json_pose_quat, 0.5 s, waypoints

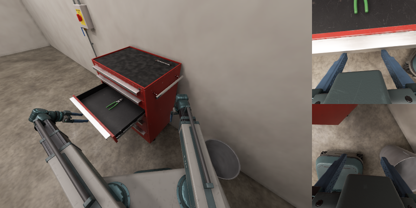R 510 -217 677, 1 -1 -100, 0 -100 1, 80. L 557 498 732, 46 -45 -77, -71 -71 0, 80. Camera 40 -6 1377, 69 -6 -72, -9 -100 0
{"right": {"position": [0.510, -0.217, 0.677], "rotation": [0.004, 1.000, 0.000, 0.004], "gripper": 0.080}, "left": {"position": [0.557, 0.498, 0.732], "rotation": [0.130, 0.868, -0.360, 0.316], "gripper": 0.080}}

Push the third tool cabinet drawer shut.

{"right": {"rotation": [0.004, 1.000, 0.000, 0.003]}, "left": {"position": [0.633, 0.422, 0.733], "rotation": [0.131, 0.867, -0.361, 0.316]}}
